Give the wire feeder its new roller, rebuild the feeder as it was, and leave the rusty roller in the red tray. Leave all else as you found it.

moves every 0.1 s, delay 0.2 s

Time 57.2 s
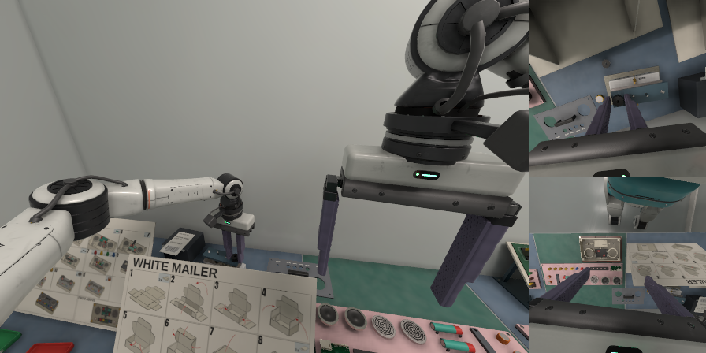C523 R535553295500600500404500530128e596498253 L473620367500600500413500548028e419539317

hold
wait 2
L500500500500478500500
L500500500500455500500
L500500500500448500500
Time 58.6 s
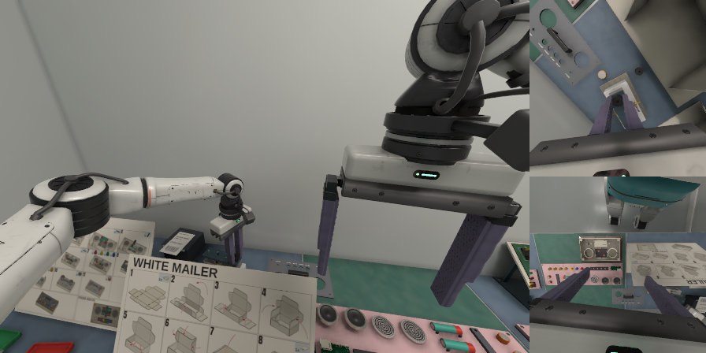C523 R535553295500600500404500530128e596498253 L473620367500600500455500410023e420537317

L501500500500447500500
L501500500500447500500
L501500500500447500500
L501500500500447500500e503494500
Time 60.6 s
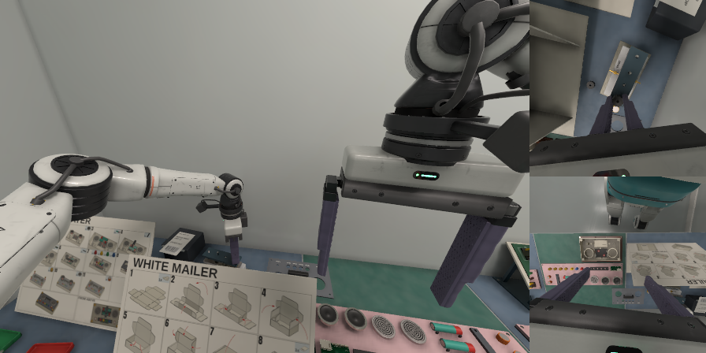C523 R535553295500600500404500530128e596498253 L473619367500600500464500593023e424527316

L500500500500543500500
L500500500500551500500
L500500500500553500500
L500500500500553500500
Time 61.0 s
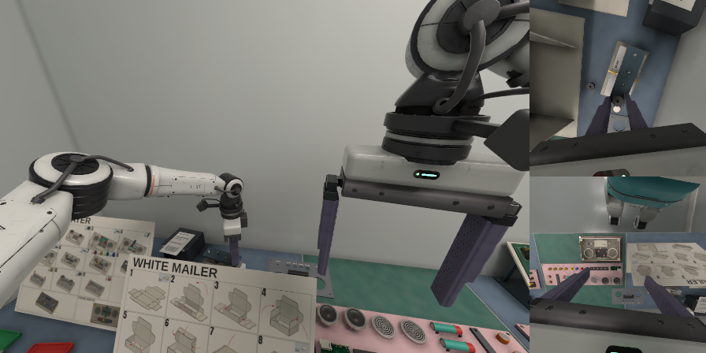C523 R535553295500600500404500530128e596498253 L473619367500600500503500600032e423529316

L499500501501553500500
L500500500500553500500
L500500500500553500500
L500500500500553500500
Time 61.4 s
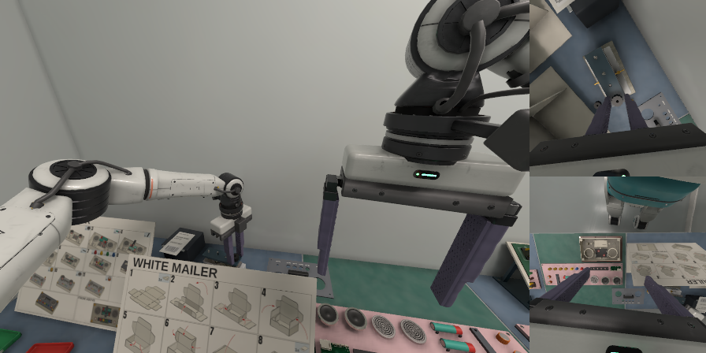C523 R535553295500600500404500530128e596498253 L473619367500600500575500567032e422531317

L500500500500553500500
L500501500500553500500e498501499
L500500501500553500500
L500500500500553500500
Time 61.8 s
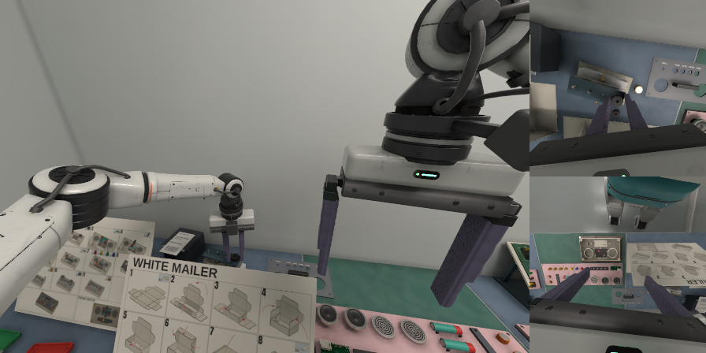C523 R535553295500600500404500530128e596498253 L473619367500600500600500492032e421533317

L500500500500553500500
L500500500500553500500
L500500500500553500500
L500500500500553500500
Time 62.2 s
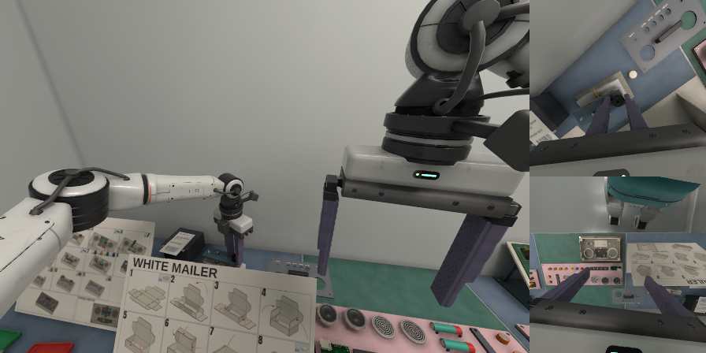C523 R535553295500600500404500530128e596498253 L473619368500600500563500422032e420535317

L500500500500553500500e500500500
L500500499499553500500
L501500500500553500500
L500500500500552500500
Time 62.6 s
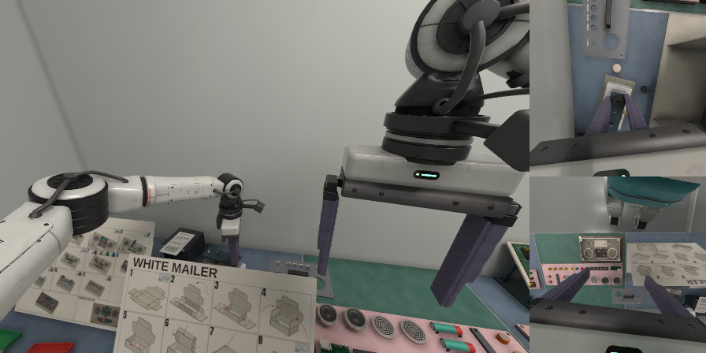C523 R535553295500600500404500530128e596498253 L473619367500600500486500401032e420536317

L499500500500553500500
L500500500500553500500
L500500500500553500500
L500500500500553500500e500500500
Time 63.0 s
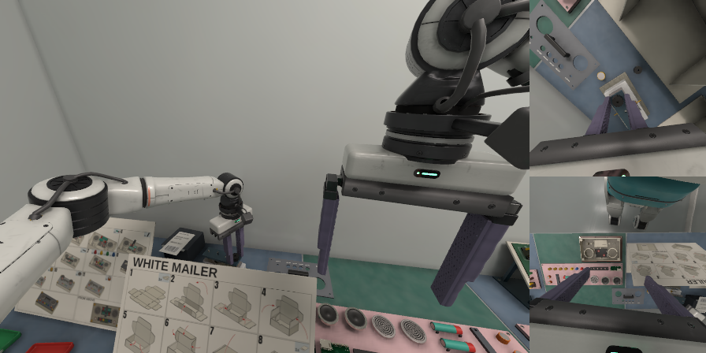C523 R535553295500600500404500530128e596498253 L473619367500600500419500441032e419538317

L500500500500553500500
L500500500500553500500
L500501500500549501468
L500500500500530501500
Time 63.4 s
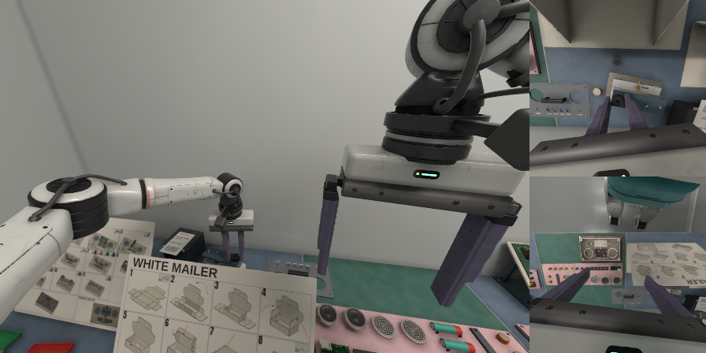C523 R535553295500600500404500529128e596498253 L473619367500600500402500518032e419539317

L500500500500510500500
L500500500
hold
hold
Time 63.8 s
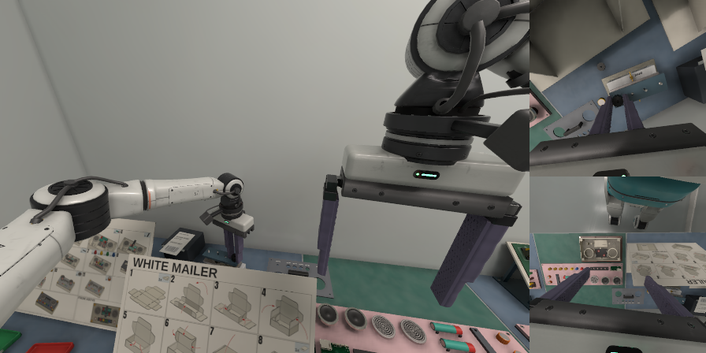C523 R535553295500600500404500530128e596498253 L473619367500600500415500553024e419539317

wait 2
L500500500500478500500
L500500500500455500500e501496500
L500500500500448500500
L501500500500447500500
L501500500500447500500
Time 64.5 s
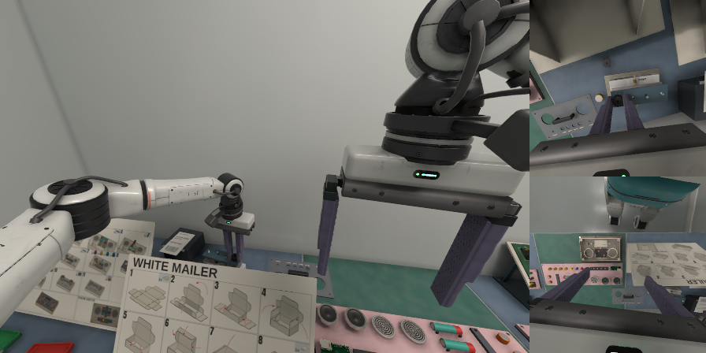C523 R535553295500600500404500529128e596498253 L473620367500600500401500512024e419538317

L501500500500447500500
L501500500500447500500e502495500
L501500500500447500500
L501500500500447500500
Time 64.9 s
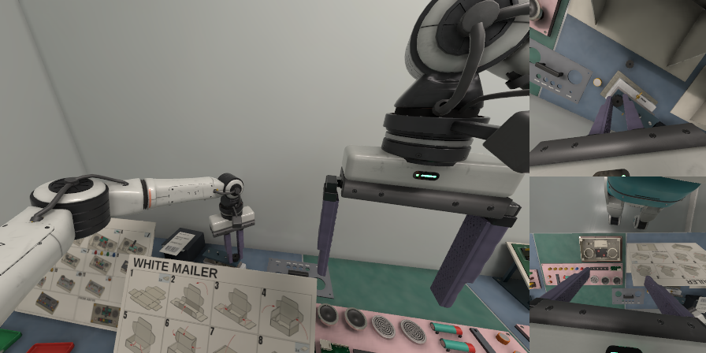C523 R535553295500600500404500530128e596498253 L473619367500600500423500436024e420537317

L501500500500447500500
L501500500500447500500
L501500500500447500500
L501500500500447500500e502495500
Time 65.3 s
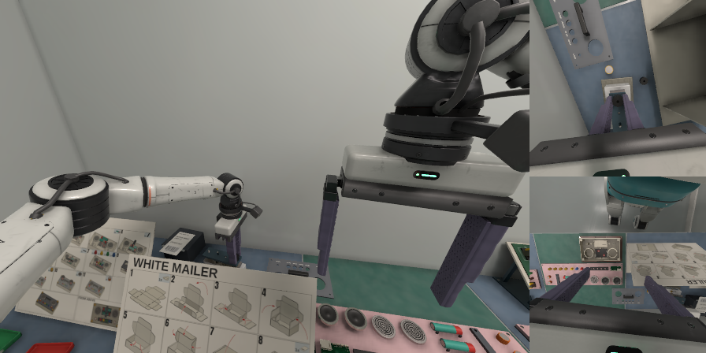C523 R535553295500600500404500530128e596498253 L473619367500600500493500400024e420536317

L501500500500447500500
L501500500500447500500
L501500500500447500500
L501500500500448500500
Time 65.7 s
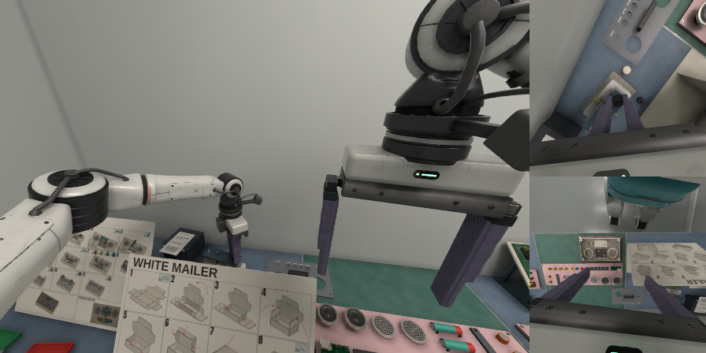C523 R535553295500600500404500530128e596498253 L473619367500600500568500426024e420534317

L501500500500448500500e503493500
L501500500500447500500
L501500500500447500500
L500500500500447500500
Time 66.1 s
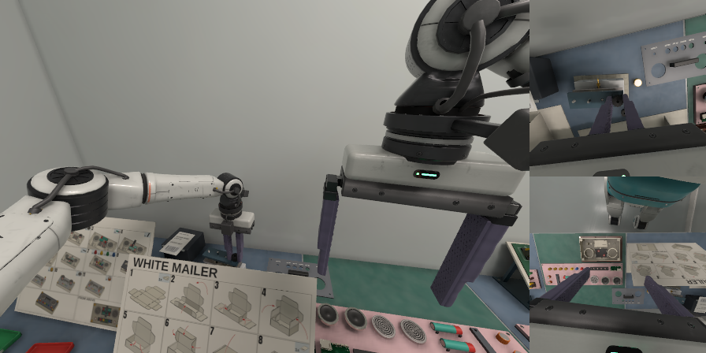C523 R535553295500600500404500529128e596498253 L473619367500600500600500498024e421532317

L500500500500447500500
L500500500500447500500
L501500500500447500500
L501500500500447500500
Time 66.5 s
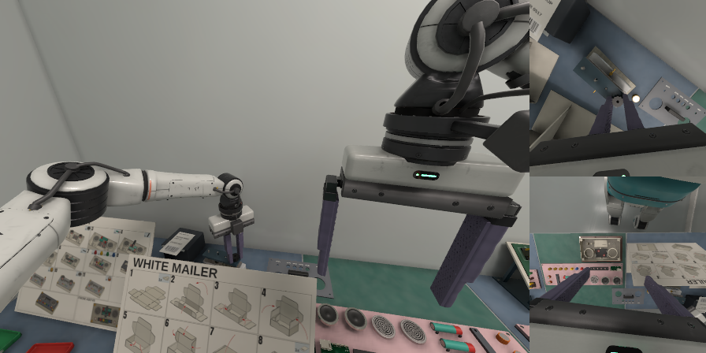C523 R535553295500600500404500530128e596498253 L473619367500600500571500571024e421531316

L500500500500447500500e505493500
L500500500500447500500
L500500500500451500510
L500500500500469500508
